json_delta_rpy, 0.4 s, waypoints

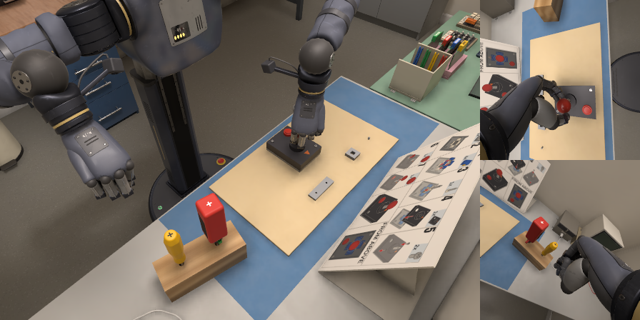R 419 -380 1111, 0 0 -100, 100 0 0, 0, tips 21 44 80, 17 47 124, 7 43 74, -10 40 67, -22 39 60. L 465 63 960, -26 39 -88, -49 73 47, 34, tips 15 -22 124, 24 -71 125, 6 -71 125, -10 -40 66, -22 -39 59. Base. Camera 819 -462 1585, -48 42 -77, 70 71 -5

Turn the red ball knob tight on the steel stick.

{"right": {"position": {"x": -0.1, "y": 0.1, "z": 0.1}, "grip": 0.01, "thumb": {"thumb_x": 0.0, "thumb_y": 0.1, "thumb_z": -0.1}, "index": {"index_x": -0.6, "index_y": 1.4, "index_z": 1.0}, "middle": {"middle_x": 0.0, "middle_y": 0.0, "middle_z": -0.1}, "ring": {"ring_x": 0.0, "ring_y": 0.0, "ring_z": -0.1}, "little": {"little_x": 0.3, "little_y": -0.8, "little_z": 0.7}}, "left": {"position": {"x": 1.1, "y": 2.2, "z": -0.3}, "rotation": {"roll": 0.2, "pitch": -0.2, "yaw": 52.6}, "thumb": {"thumb_x": 0.2, "thumb_y": -0.3, "thumb_z": 0.0}, "middle": {"middle_x": 0.0, "middle_y": 0.7, "middle_z": -0.2}, "ring": {"ring_x": -0.1, "ring_y": -0.1, "ring_z": -0.3}, "little": {"little_x": 0.1, "little_y": -0.1, "little_z": 0.5}}, "base": {"forward": -0.1, "left": 0.0, "turn_left": 0.0}}
